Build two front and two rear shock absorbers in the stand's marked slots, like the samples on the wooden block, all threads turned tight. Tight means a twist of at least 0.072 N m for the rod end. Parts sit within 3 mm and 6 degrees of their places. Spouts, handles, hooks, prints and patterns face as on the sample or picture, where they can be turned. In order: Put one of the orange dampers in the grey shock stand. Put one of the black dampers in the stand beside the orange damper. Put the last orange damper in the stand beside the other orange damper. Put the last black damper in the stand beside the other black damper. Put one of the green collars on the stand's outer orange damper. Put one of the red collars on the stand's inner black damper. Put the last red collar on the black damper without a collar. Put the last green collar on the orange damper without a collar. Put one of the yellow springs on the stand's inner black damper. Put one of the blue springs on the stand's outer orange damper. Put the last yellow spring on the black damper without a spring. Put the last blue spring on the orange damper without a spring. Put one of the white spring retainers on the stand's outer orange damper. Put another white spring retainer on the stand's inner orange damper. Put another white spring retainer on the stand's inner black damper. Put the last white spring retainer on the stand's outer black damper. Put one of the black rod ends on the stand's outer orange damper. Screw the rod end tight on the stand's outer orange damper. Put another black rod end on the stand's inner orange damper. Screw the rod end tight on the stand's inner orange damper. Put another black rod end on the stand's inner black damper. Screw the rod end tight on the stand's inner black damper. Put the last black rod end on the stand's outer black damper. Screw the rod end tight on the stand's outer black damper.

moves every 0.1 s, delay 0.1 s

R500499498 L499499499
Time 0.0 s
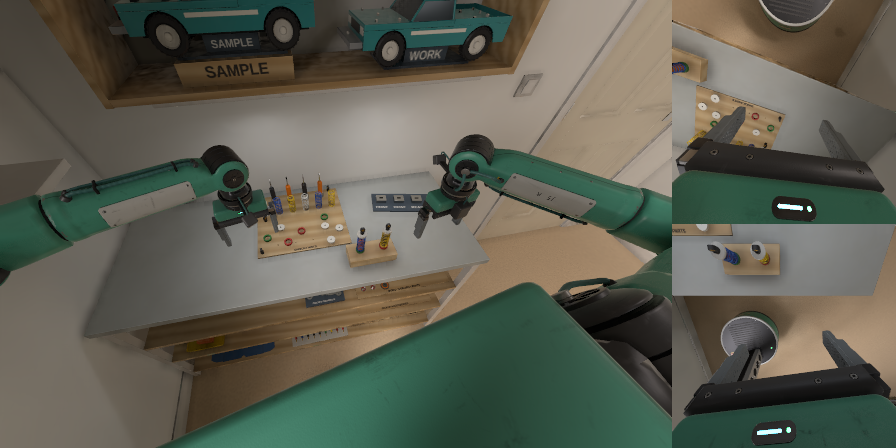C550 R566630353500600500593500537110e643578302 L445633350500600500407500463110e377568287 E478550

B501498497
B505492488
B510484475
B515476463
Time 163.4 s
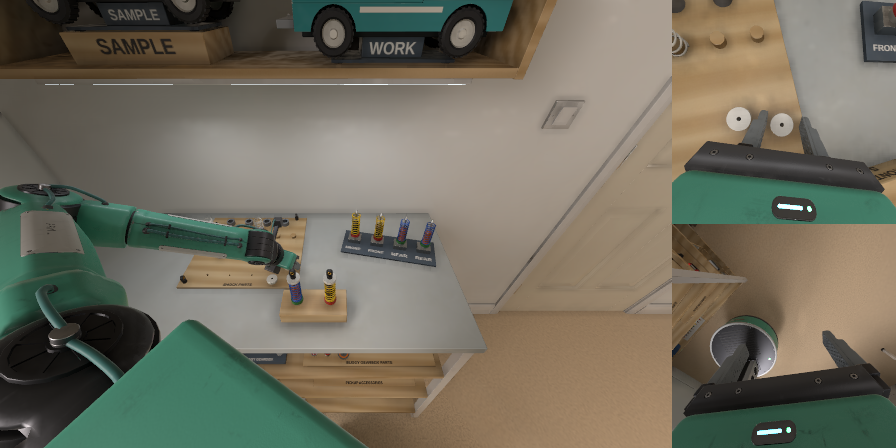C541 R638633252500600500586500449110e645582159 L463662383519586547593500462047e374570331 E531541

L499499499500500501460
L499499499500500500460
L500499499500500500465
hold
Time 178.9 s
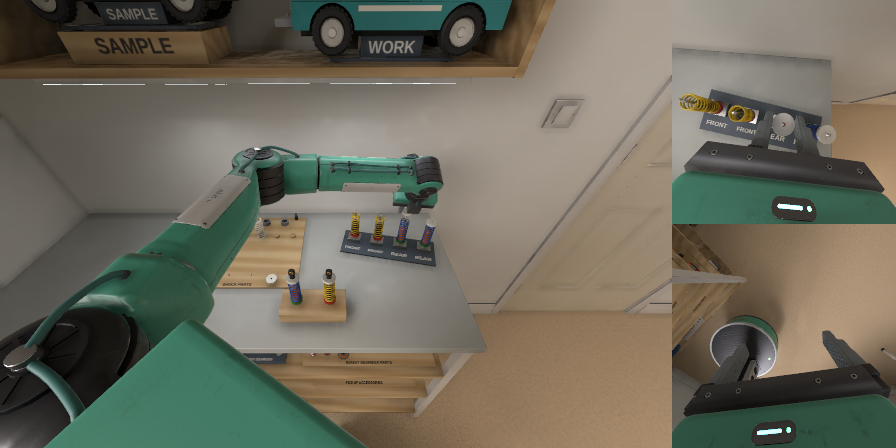C541 R637633251500600500586500449110e644581159 L555625406506586550599500488031e460569363 E531541

L499504500
L499504500499500500500
L499504500
L498504500500500500500
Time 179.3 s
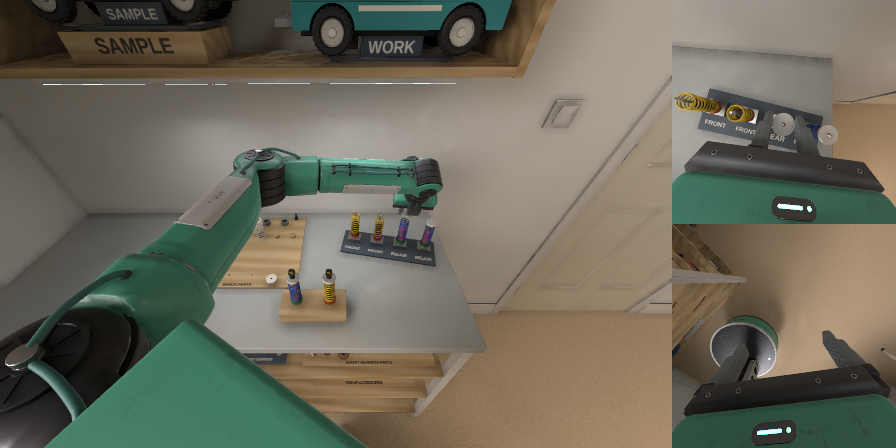C541 R637633251500600500586500449110e644581159 L556627406506587549599500488031e460570363 E531541

L498504499
L498504499
L499505500
L499505500
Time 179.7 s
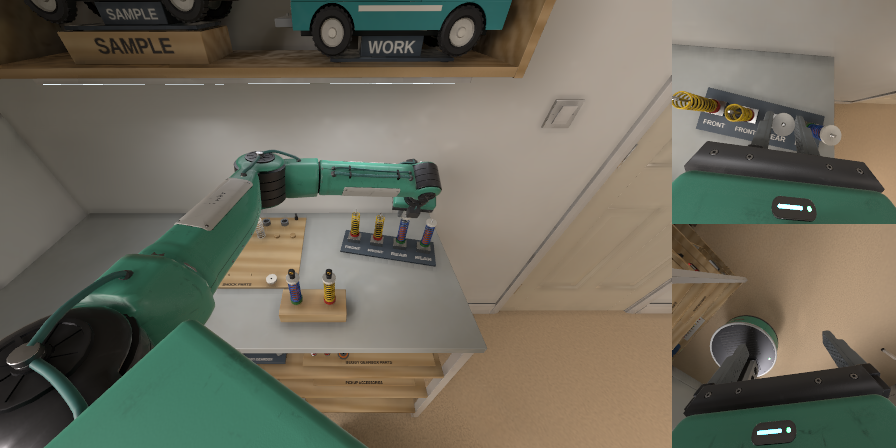C541 R637633251500600500586500449110e644581159 L555629406506587549599500488031e460571363 E531541

L499504499
L499504499
L499505499
L498505500
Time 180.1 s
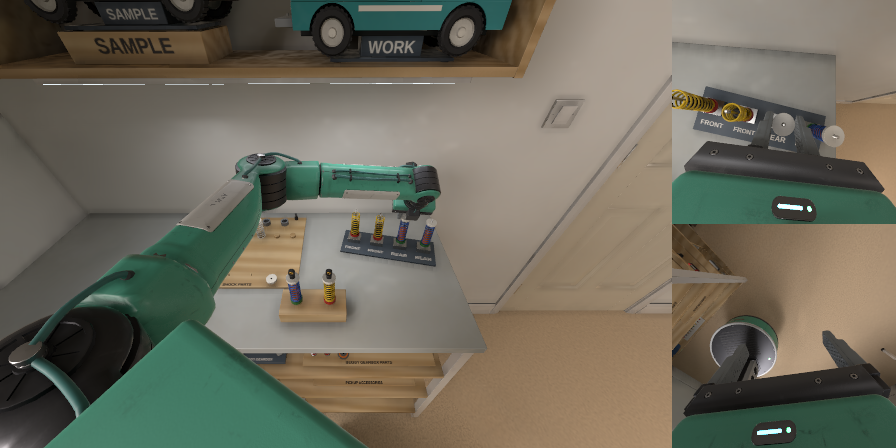C541 R637633251500600500586500449110e644581159 L556631406506587549599500488031e461572363 E531541

L498504500
hold
hold
L499501500500500500516
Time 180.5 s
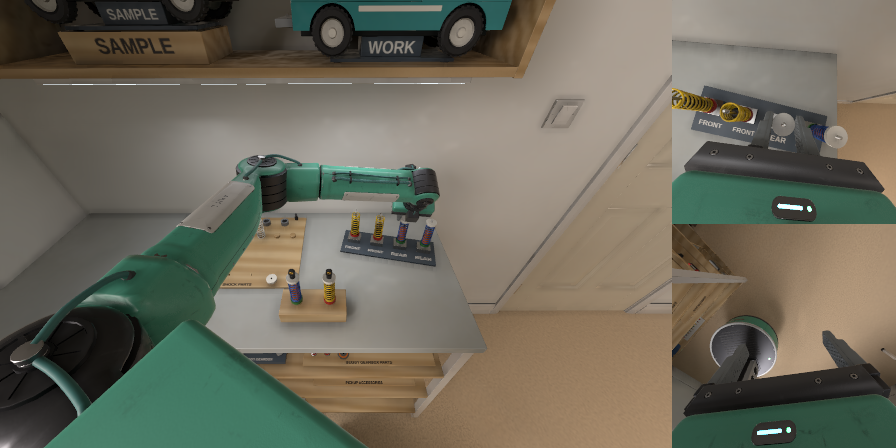C541 R638633252500600500586500449110e644581159 L555632407506587550599500488031e461573363 E531541

hold
hold
hold
hold
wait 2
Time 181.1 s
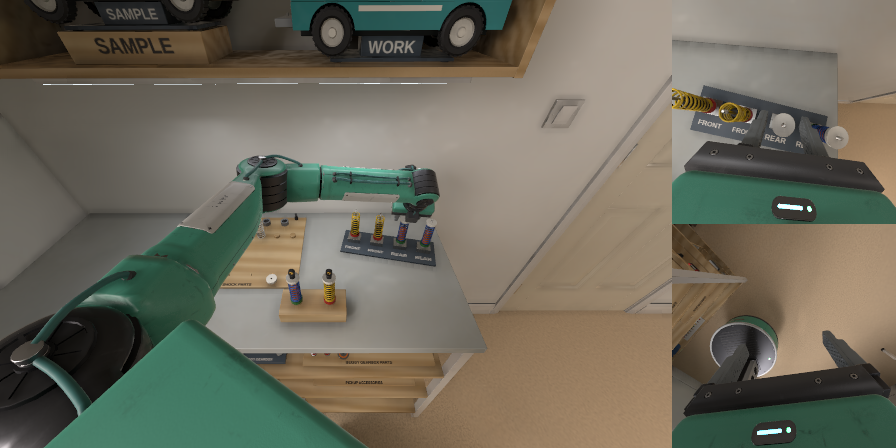C541 R637633251500600500586500449110e644581159 L556633407506587549599500488047e461573363 E531541

L497493496
L494487492
L485483487e487488503
L474485483e474490503
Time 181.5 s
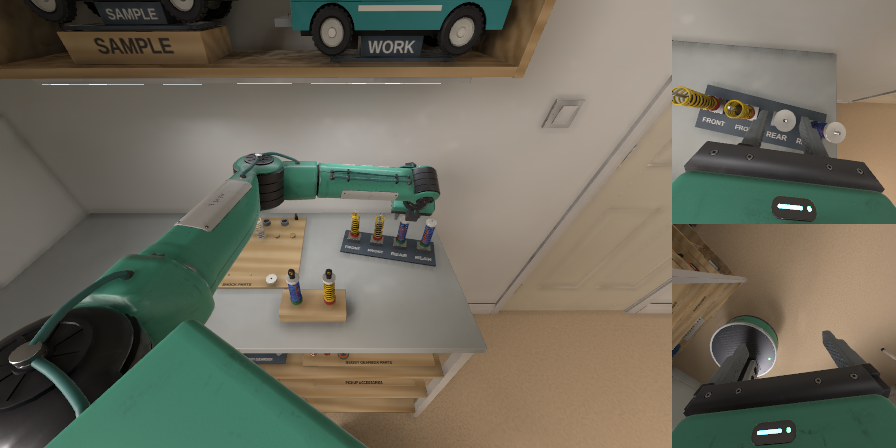C541 R637633251500600500586500449110e644581159 L553629403506587550599500488047e457570363 E531541

L459490482e459495502
L446498481e449498500
L438502481
L435502480
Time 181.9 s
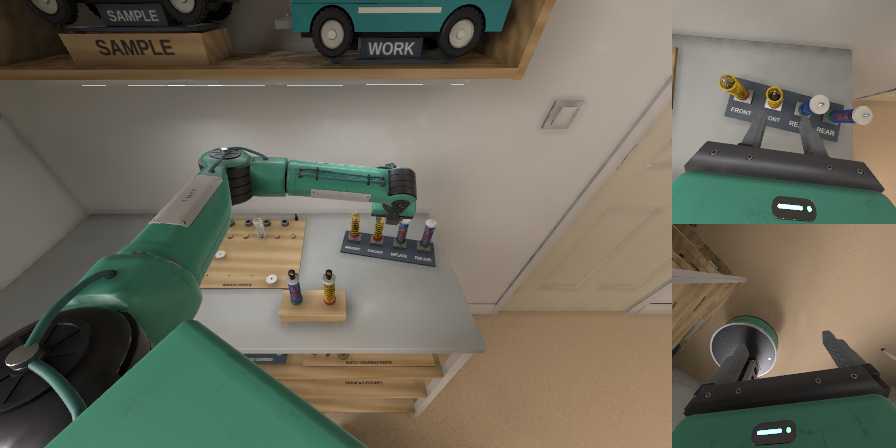C541 R638633251500600500586500449110e644582159 L533627396507586550599500487047e437569363 E531541

L435503479
L435505479
L435507479
L435509479
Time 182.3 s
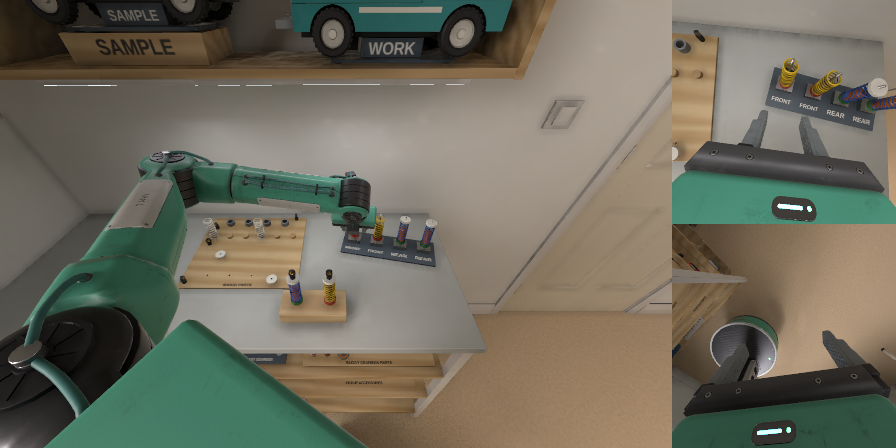C541 R638633251500600500586500449110e644582159 L507629387507587550599500487047e411569357 E531541

L435511480
L436512480
L437514479
L438515479
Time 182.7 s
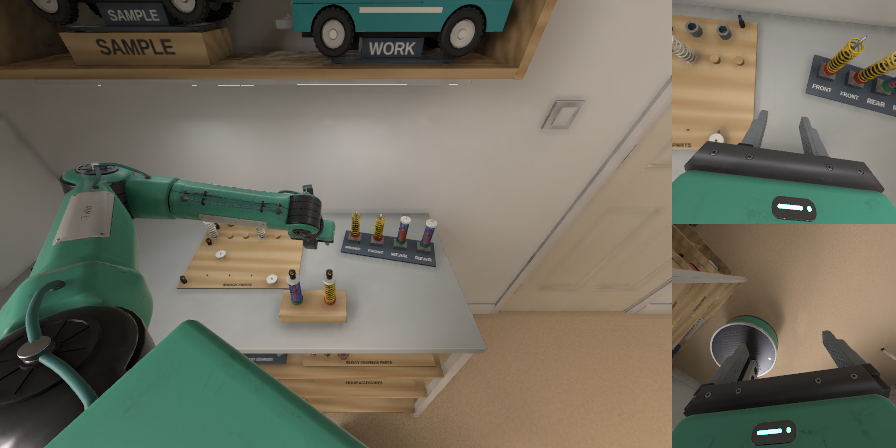C541 R638633252500600500586500449110e645582159 L480635379506587550599500487047e386568342 E531541

L439516480
L441517481
L452521484
L466525488
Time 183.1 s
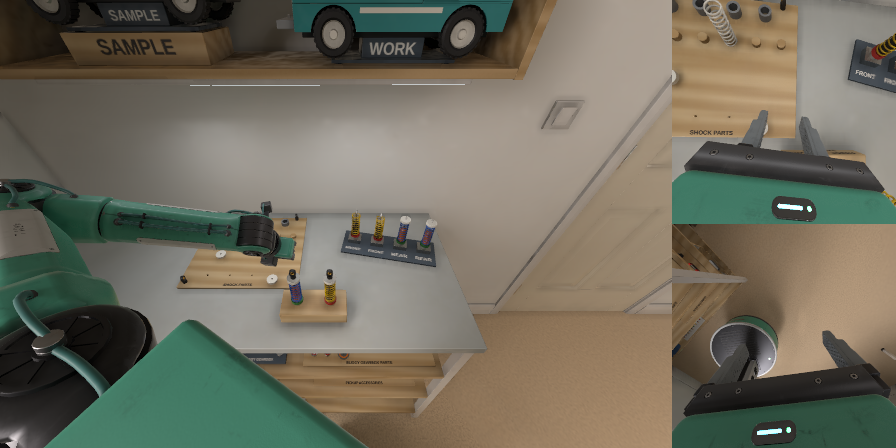C541 R638633252500600500586500449110e645582159 L457642371506587550599500487047e368564323 E531541

L480527493
L489525497
L495519498
L498512498
